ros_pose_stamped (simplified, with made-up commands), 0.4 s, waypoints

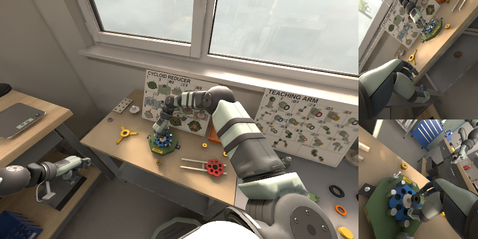R 549 -117 55, 0 1 -100, -37 93 1, 11, tips 15 23 91, 15 54 92, 6 37 52, -8 36 47. L 461 230 121, -1 0 -100, -70 71 0, 18, tips 13 -18 91, 14 -61 92, 5 -36 62, -8 -34 55. Base. Head -24 47. Camera 128 -31 648, 62 -28 -74, -41 -91 0
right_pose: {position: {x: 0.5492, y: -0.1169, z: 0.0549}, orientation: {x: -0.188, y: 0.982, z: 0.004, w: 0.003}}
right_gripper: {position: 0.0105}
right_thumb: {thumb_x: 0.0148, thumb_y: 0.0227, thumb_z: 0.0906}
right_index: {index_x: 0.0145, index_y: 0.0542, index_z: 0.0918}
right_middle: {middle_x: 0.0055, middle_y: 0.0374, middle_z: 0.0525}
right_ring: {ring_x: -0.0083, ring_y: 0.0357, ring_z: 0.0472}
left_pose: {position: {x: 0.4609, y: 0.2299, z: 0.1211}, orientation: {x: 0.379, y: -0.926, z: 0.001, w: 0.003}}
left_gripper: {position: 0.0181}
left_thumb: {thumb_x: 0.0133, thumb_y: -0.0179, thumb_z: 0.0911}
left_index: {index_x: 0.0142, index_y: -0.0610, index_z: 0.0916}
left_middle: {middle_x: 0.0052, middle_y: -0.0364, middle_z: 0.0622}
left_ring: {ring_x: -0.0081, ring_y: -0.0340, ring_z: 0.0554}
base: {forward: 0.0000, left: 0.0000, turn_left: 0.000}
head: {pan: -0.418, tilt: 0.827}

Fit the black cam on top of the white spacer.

right_pose: {position: {x: 0.5493, y: -0.1172, z: 0.0504}, orientation: {x: -0.187, y: 0.982, z: 0.003, w: 0.004}}
right_gripper: {position: 0.0000}
right_thumb: {thumb_x: 0.0151, thumb_y: 0.0283, thumb_z: 0.0888}
right_index: {index_x: 0.0158, index_y: 0.0476, index_z: 0.0892}
right_middle: {middle_x: 0.0055, middle_y: 0.0375, middle_z: 0.0524}
right_ring: {ring_x: -0.0083, ring_y: 0.0357, ring_z: 0.0471}
left_pose: {position: {x: 0.4608, y: 0.2302, z: 0.1210}, orientation: {x: 0.379, y: -0.926, z: 0.001, w: 0.003}}
left_gripper: {position: 0.0179}
left_thumb: {thumb_x: 0.0133, thumb_y: -0.0176, thumb_z: 0.0911}
left_index: {index_x: 0.0142, index_y: -0.0611, index_z: 0.0916}
left_middle: {middle_x: 0.0052, middle_y: -0.0364, middle_z: 0.0623}
left_ring: {ring_x: -0.0082, ring_y: -0.0340, ring_z: 0.0555}
base: {forward: 0.0000, left: -0.0001, turn_left: 0.000}
